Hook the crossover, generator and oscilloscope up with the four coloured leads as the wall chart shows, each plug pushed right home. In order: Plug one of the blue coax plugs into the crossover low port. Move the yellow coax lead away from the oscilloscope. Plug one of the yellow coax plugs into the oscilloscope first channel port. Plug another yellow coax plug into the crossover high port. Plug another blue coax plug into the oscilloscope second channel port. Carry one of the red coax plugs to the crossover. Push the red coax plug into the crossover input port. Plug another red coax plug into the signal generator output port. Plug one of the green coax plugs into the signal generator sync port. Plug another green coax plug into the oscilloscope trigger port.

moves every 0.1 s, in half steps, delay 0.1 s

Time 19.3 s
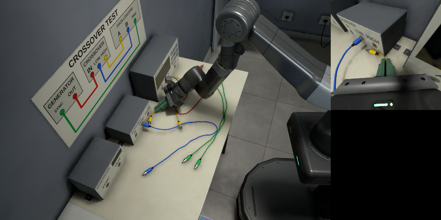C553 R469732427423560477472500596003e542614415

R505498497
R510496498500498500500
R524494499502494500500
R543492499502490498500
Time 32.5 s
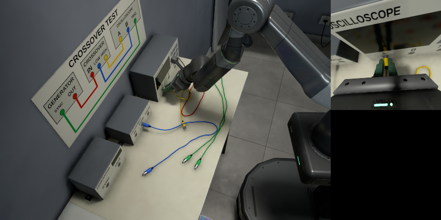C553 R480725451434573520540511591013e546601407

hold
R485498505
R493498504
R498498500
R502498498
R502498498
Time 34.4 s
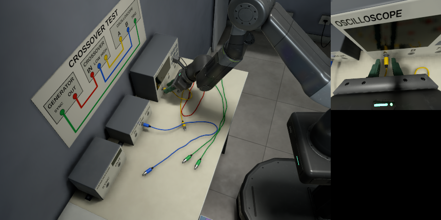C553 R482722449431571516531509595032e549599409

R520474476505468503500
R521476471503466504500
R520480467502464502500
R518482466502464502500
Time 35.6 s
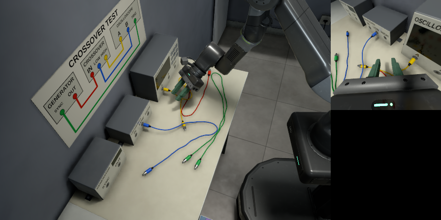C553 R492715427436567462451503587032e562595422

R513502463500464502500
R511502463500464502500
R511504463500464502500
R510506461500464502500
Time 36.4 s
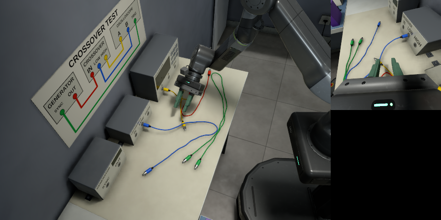C553 R496718413461566435415501552032e559602426

R510510467500462502500
R510512471498464500500
R509514474498464500500
R509514474498466500500
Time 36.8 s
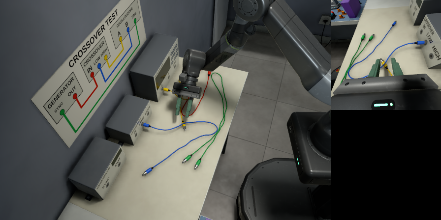C553 R498721406482565426403500523032e554607426

R508514478500470500500
R507510484500476502500
R506508489498482502500
R505504493500488500500
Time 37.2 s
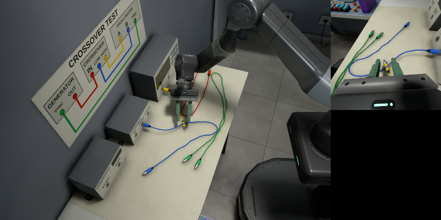C553 R499724403493565424400500508032e551611425

R501502496500494500500
R501500496
hold
hold
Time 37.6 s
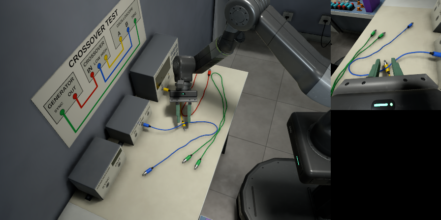C553 R499724403496565424400500505032e550612425

R501508526500494500500
R502518549500490500500
R501528543
R502530520
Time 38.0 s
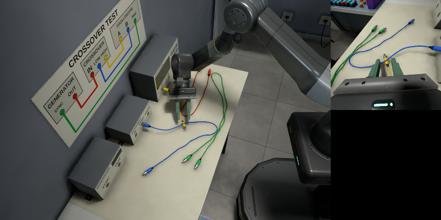C553 R499728410499564423400500501032e550618429

R502524502
R502516491
R502508479
R501502473
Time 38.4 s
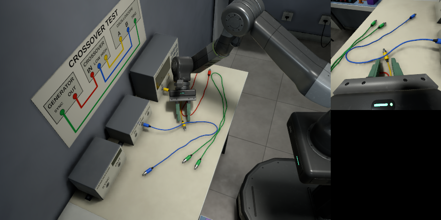C553 R499732409499564423400500501032e549621430

R500498471
R501498473
R503498483
hold
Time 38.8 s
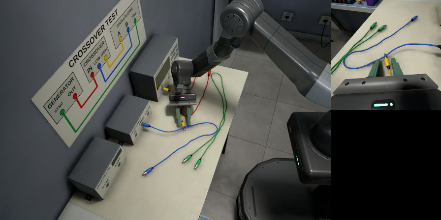C553 R499732404499564424400500501032e547620427

hold
hold
hold
R502498498500500500468
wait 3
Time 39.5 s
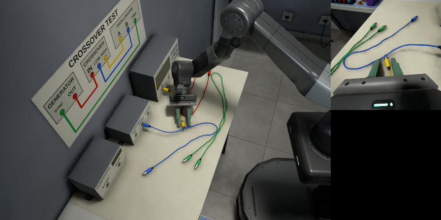C553 R499732404499564423400500501020e548620427

hold
hold
R500498502502502500500
R498494511502508500500
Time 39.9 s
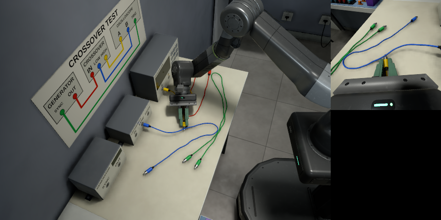C553 R499732404499564423400500501013e548619427

R498490521502514502500
R498486529502520502500
R495482534502528502500
R493480536500532502500
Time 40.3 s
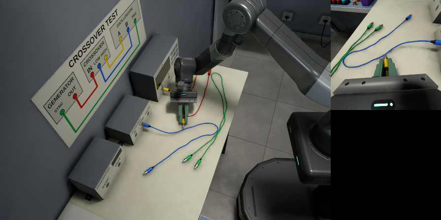C553 R498730410489566425401499513013e552616430

R490480533500536500500
R487482527500538500500
R486482521498536500500
R485484515498536500500
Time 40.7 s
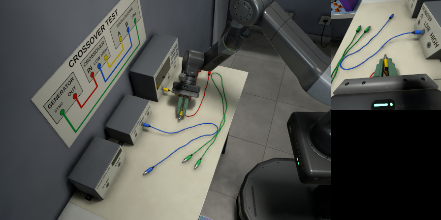C553 R496726417470565431408499539013e556611431

R486486511496536499500
R485486505496536499500
R484488503496536499500
R484490499495536497500
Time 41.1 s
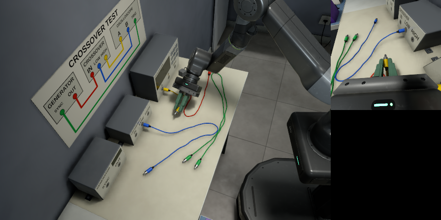C553 R492723419452563439422502563013e557607429

R481490498495536497500
R481490496495536497500
R482492493495536497500
R482492489495536497500
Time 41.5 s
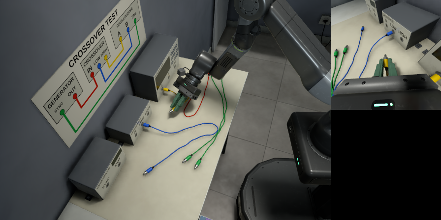C553 R488722419439562451442507581013e555603423

R481494488495538497500
R479496488495538497500
R479496488497536496500
R479498488497534496500
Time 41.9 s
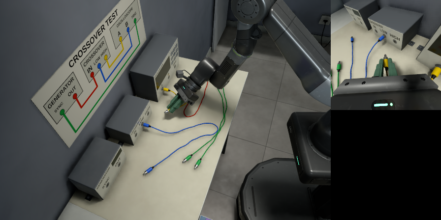C553 R483721417428563469469512594013e550600413

R481498488498534498500
R482500489498534498500
R482500489498534498500
R480502492498532498500
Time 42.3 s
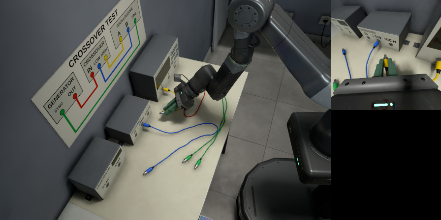C553 R479721415424563484491514599013e545598401

R480502492498530500500
R482502493498530500500
R483504495498532500500
R483506497498532500500
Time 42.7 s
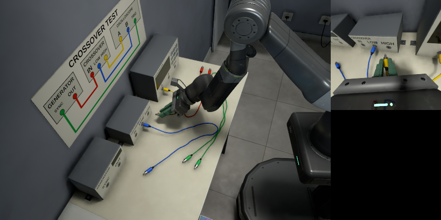C553 R475722413423563500513516598013e541599390

R484506499496528501500
R488504500496524501500
R490504502496520501500
R495504503496516501500
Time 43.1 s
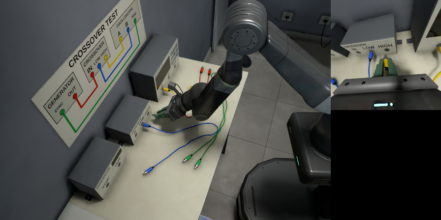C553 R471724413424563514532519593013e538600383

R496502503496510501500
R498500500498506500500
hold
hold
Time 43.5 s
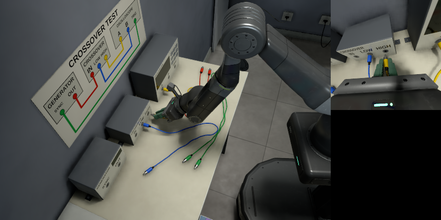C553 R470724414424563518538521590013e538600382

hold
R496498503500502500500
R489500506
R487500507
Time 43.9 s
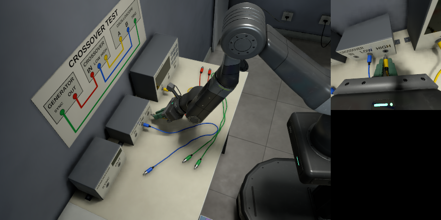C553 R469724414425563518539521590013e538600382

R487498507
R487496507
R485498507
R481498508
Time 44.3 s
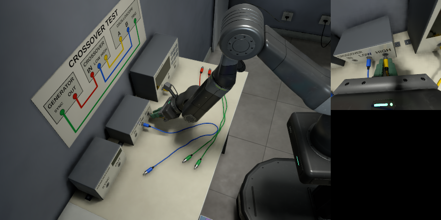C553 R466724416425564518539521590013e537601383

R479498508
R479498508
R481498508
R479500508
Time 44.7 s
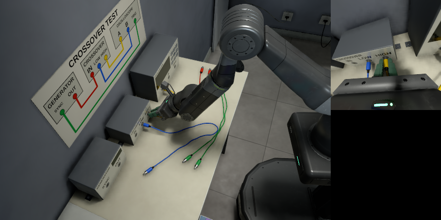C553 R464724416426564518540521589013e537602383

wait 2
R477500509
hold
R485500505
R492500502
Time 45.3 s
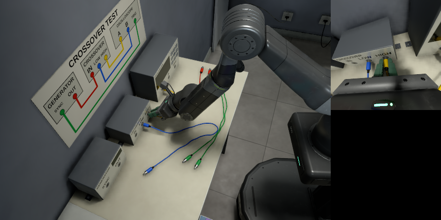C553 R464724416426565518539521590013e537602383

R498500500
R502498500
R502498500
hold
